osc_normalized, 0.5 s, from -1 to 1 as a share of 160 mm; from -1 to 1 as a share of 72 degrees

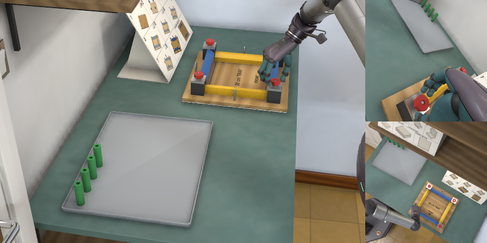R 356 -483 897, 1 -1 -100, 86 52 0, 38, tips 15 20 124, 24 73 125, 6 73 125, -10 40 66, -22 39 60. Base. Camera 401 1027 1755, 14 -81 -57, -99 -17 0

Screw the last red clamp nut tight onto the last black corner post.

[0.002, 0.000, 0.000, -0.006, 0.001, 0.375, 0.22, 0.000, 0.000, 0.000, 0.000, 0.000, 0.000, 0.000, 0.000, 0.000, 0.000, 0.000, 0.000, 0.000, 0.000, 0.000, 0.000, 0.000, 0.000]
